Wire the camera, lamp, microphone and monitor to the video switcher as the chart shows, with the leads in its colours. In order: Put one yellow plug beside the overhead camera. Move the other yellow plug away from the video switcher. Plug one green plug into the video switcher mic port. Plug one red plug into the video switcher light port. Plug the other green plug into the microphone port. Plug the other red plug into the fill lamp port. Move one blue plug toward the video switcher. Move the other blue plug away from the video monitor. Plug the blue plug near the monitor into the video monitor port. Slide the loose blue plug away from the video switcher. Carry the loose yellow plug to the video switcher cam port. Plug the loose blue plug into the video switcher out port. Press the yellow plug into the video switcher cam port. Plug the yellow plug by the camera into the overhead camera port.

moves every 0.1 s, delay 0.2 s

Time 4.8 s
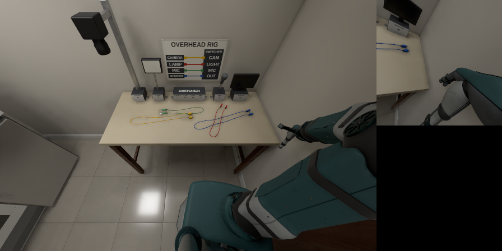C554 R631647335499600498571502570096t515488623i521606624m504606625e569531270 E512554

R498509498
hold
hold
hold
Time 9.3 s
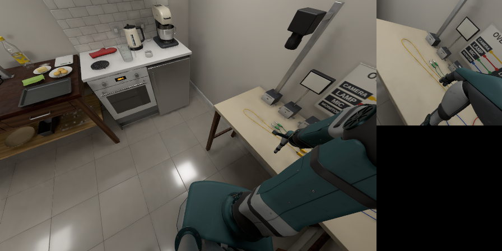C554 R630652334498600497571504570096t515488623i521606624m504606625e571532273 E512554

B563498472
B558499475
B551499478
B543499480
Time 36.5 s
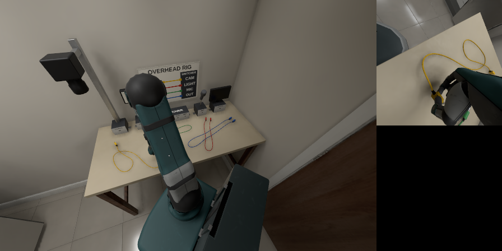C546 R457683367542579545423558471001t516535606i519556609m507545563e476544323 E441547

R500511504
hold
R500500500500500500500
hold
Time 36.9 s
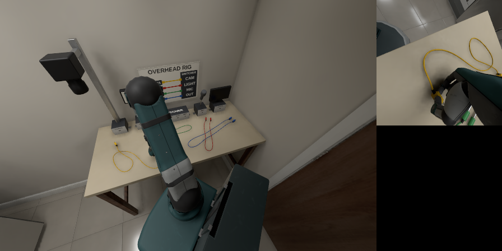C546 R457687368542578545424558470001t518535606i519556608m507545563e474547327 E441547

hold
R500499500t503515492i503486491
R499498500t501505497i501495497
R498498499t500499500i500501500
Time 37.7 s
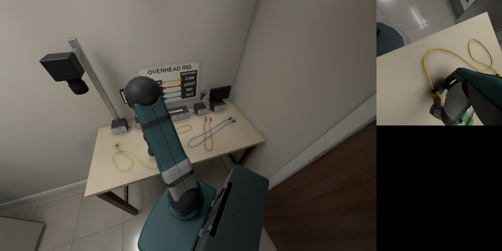C546 R455686368542579546425558469005t518532606i519559608m507545563e473547326 E441547

R493497497500498500500i498514499m500499508
R494495498500498500500t498496499m500500506
R496494499t500498500m500501504
R497496499
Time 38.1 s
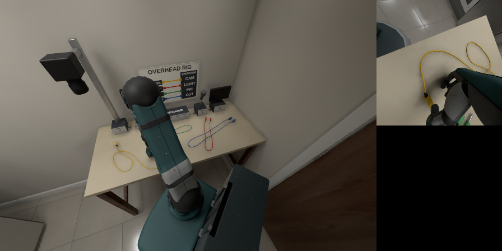C546 R453685367540578547426558467029t515517607i516578607m507543571e473546325 E441547

R499499499t501500500
Rm500500501
hold
R500498500t500503499i500495500
R499486500t500505499
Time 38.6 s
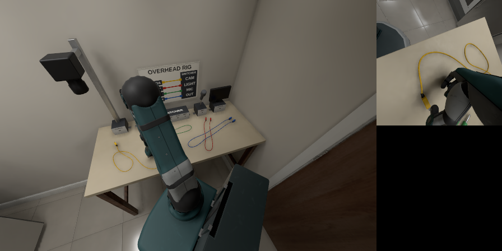C546 R452684367540579547426558467030t516516607i516578607m507544574e473545324 E441547

R498473501500502501500i501495500
R498472504501508503500t500505499i500497499m500500499
R497480508501514504500t500502500i500499500m499500500
R497491510501517505500t501502500i501496499m500500499
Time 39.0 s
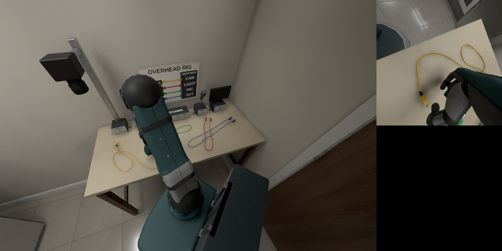C546 R452676367540579546424557469023t516521606i517573607m507544574e477541318 E441547

R497499510501517506500t501499501i500500501m500500501
R498502510501517506500
R498502510501517506500t500499500
R498502510501518507500
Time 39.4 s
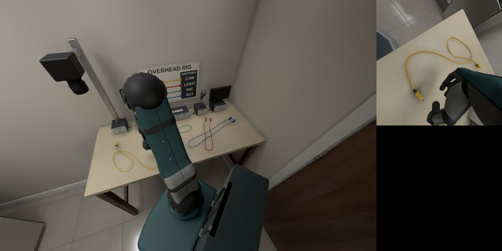C546 R450673371544582537415551489020t517522606i517571607m506544574e478541318 E441547

R497501509501517507500
R498501509501517507500
R498502510501517507500
R498502510501517507500
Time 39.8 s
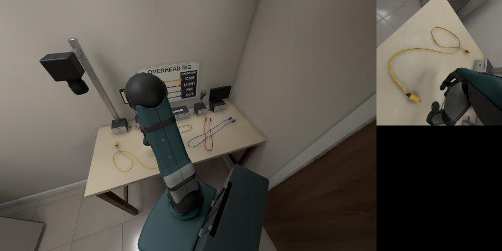C546 R449674374544586526410542513021t517522606i517572608m506544575e478542320 E441547

R498502509501517507500
R498501509501517508500
R499501509501517508500
R499502510500516508500
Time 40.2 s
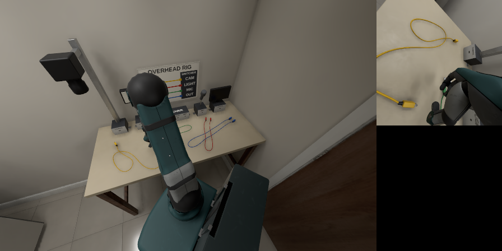C546 R448675378540590515413532536021t517522606i517572608m506544575e479543323 E441547

R498502510500516508500
R498502509500516509500
R499502508501516509500
R500502509501516509500
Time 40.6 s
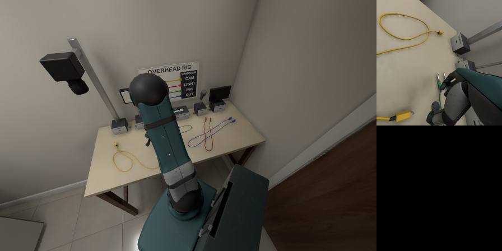C546 R447676382531595506421522557021t517522606i517572608m506544575e479544325 E441547

R500502509500516509500
R499502509500516509500
R499502509500516510500
R500502509500516510500
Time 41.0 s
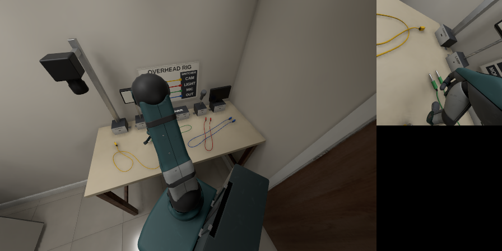C546 R446677385519598500435512575021t517522606i517572608m506544575e479545327 E441547

R500502509500515510500
R499502509500515510500
R499502509500515511500
R500502509501515511500
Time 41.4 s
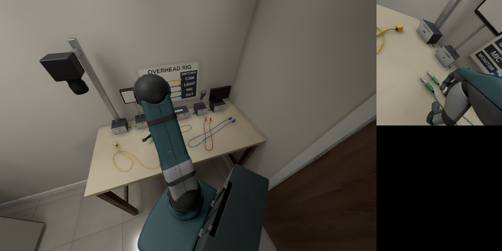C546 R445678389503600497453504588021t517522606i517572608m506544575e479547330 E441547

R500502509500515511500
R500502508500515511500
R500503508500514512500
R500503508500514512500
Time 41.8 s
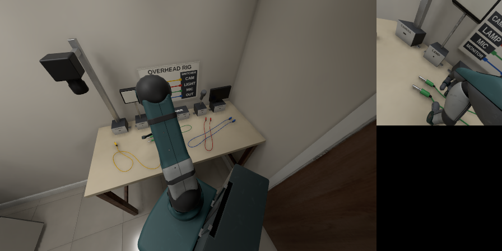C546 R444678393486599498474499597021t517522606i517572608m506544575e479549332 E441547

R499503509500514512500
R500503509500514512500
R500503508500513512500
R500503508500513513500
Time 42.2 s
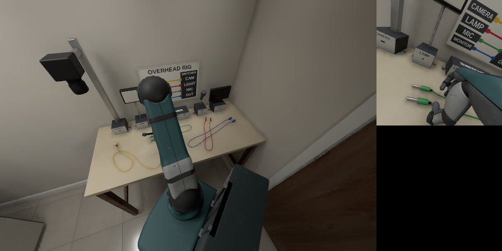C546 R443680397468595502496497600021t517522606i517572608m506544575e478551336 E441547

R500504508500513513500
R499503507500511512500
R500502505499509509500
R500501503500505505500
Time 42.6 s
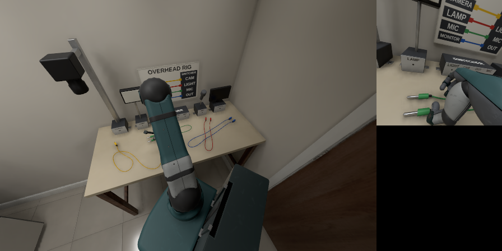C546 R442681400452587509516498599021t517522606i517572608m506544575e478555339 E441547

hold
R500501500500500500500
hold
hold
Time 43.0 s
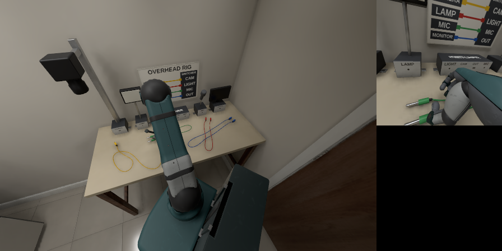C546 R441681402447584512522500598021t517522606i517572608m506544575e477556340 E441547

R490507502500498500500t500499500i500501500
R480514504500496500500
R481516504500496500500
R487515503
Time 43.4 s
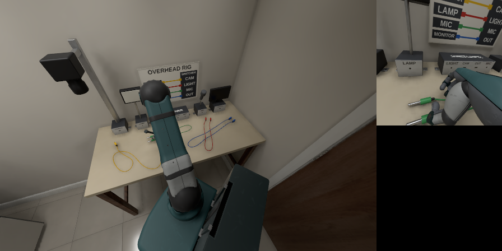C546 R437684402447584510519500598022t517521606i517572608m506544575e475558342 E441547

R492514501500499500500
R494513501500499500500
R497509500
Rt497500501
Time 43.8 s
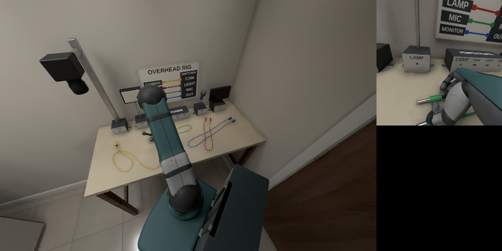C546 R433689403446584509517500599022t519521606i517573608m506544575e471563345 E441547

Rt496499501
Rt495500500
hold
Rt494501500
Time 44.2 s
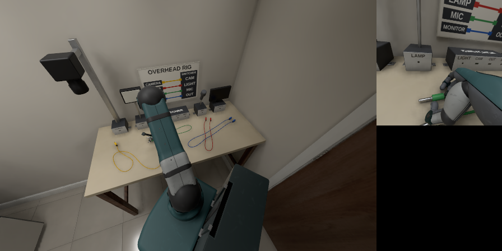C546 R432690403446584508516501599023t520520607i517573608m506544575e471564346 E441547

Rt496501500i500495500
Rt497501500
Ri501495500
Ri501495500
Ri501495500
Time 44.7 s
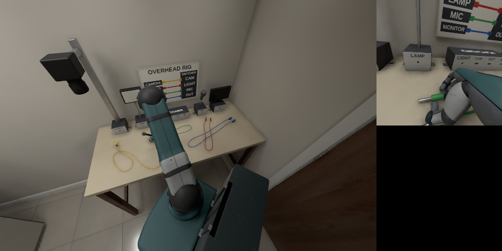C546 R433690403446584508517501599021t519520607i517568608m506544575e471564346 E441547

Ri500495500
Ri500495500
Ri501495500
Ri501495500
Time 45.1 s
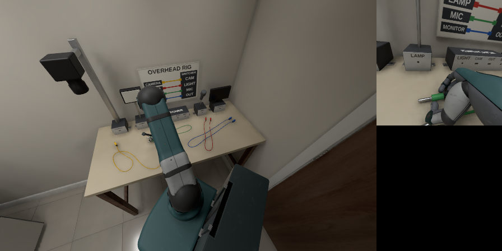C546 R432690403446584508517501599017t519521606i518563608m506544575e471564346 E441547

Ri501495500
Ri500495500
Ri500495500
Rt498502500i500499499
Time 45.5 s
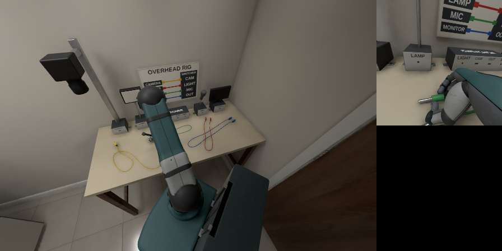C546 R432690403446584508516501599014t519521606i519557608m506544575e471564346 E441547

Rt498507498i501495496m500500498
Rt499515496i503489492m500500497
Rt500521492i504483488m500500497
Ri503486491m500500497
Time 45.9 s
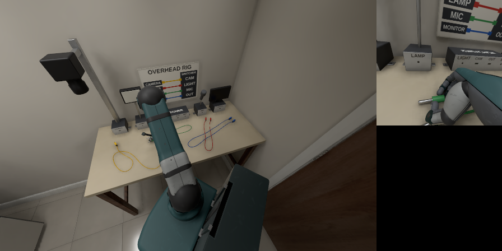C546 R432691403446584508516501599007t519526606i519552606m506544573e471564346 E441547

Rt500519490i504483489m500500497
Rt498515490i503484490m500500497
Rt498516489i504482488m500500497
Rm500500497
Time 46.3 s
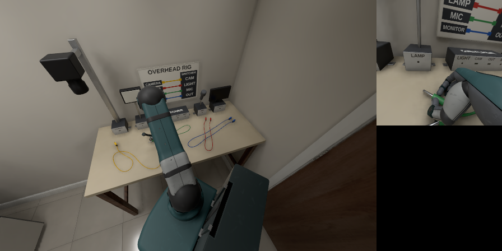C546 R432690403446584509516500599004t521530609i519553608m507544569e471564346 E441547

Rm500500497
Rt498516488m500500497
R501494502
R502481502m500501498
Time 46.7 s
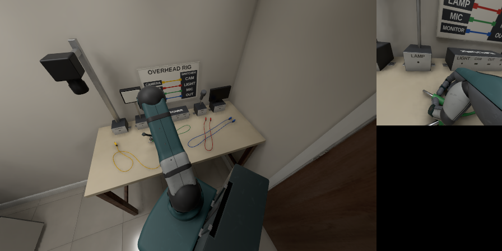C546 R432690403446584509516500599003t521530609i519553608m507544566e471564346 E441547

R509471502499503501500t498513489i504482487m500501498
R520468502497507502500t498508492i503485490m500501498
R530475505494511503500t497504494i502489493m500501498
R537485507493513503500t497505493i502488492
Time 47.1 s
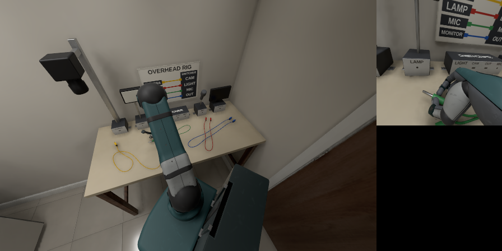C546 R436682404446584509520502598003t520531609i519553609m507545563e476556340 E441547

R541490507492515503500t497504494
R543492507492516504500m500500501
R543493507493516504500t498507494i501487490
R543494508493515503500t499509493i502485489
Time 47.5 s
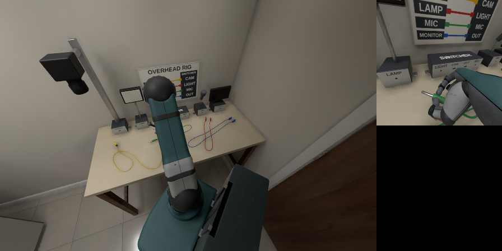C546 R451675406444582512539513591005t519530608i520553609m507546562e485550336 E441547

R543495509493515503500t499511492i503483487
R543496510494516504500t499513491i503481486
R543499510494516504500t499515489i504480484
R543501511494516504500i505480484
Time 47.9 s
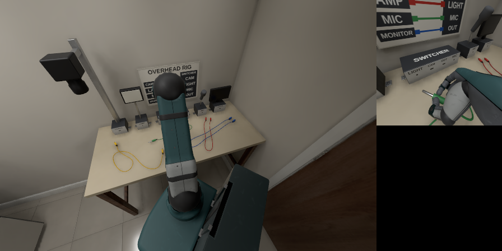C546 R468672410443580517558525578004t520531608i519554609m507545563e493548335 E441547

R542503512494516504500
R542504513494516504500
R543505513494516504500
R544506513494516504500
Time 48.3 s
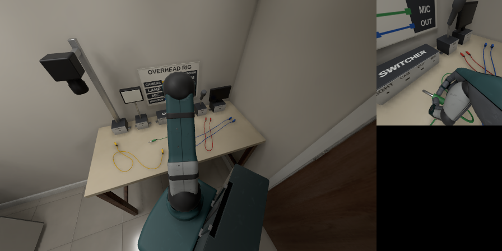C546 R488673416442578524574537557004t520531609i519554609m507545563e500549337 E441547

R538507516495514504500
R529510519496511503500
R516513522498506502500
R504514524t499513489i504482486
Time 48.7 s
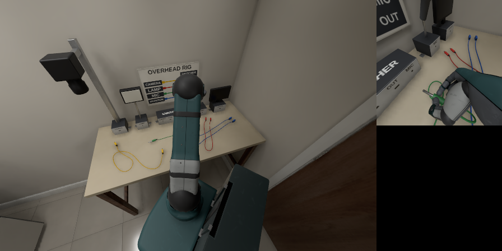C546 R501676423443577530581545539004t520531609i519554609m507545563e505553343 E441547

R499510517500499500500t499512490i504482487
Ri504481486
R501499501t498508492i503485489m500500499
R501499500t497504494i502488492
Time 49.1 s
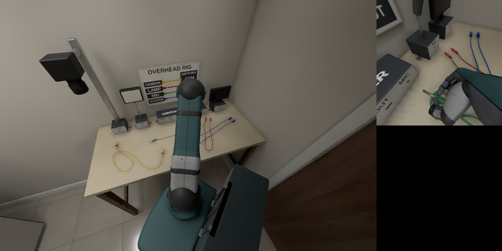C546 R503681431443577530581546536004t520531609i519554609m507545563e506559348 E441547

hold
Rt498504494
Rt498504495m500500501
hold
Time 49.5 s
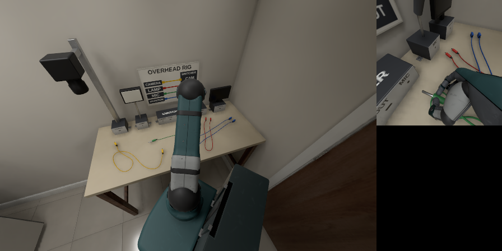C546 R503680431443577530581546536004t519530608i520554609m507545562e506559348 E441547

hold
R498501506499502501500
R495503514497504503500
R493504520496506504500
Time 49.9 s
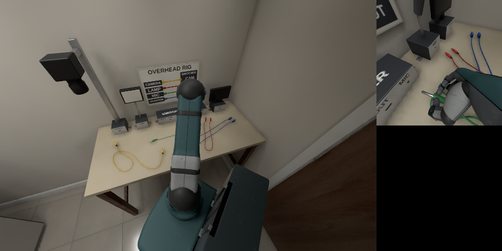C546 R503680432443576530581547535005t519530607i520554609m507545563e506559348 E441547

R493504521496506504500
R494503516497504503500t499506495i502486490
R496501511t499509494i502484488
R498500507t499510494
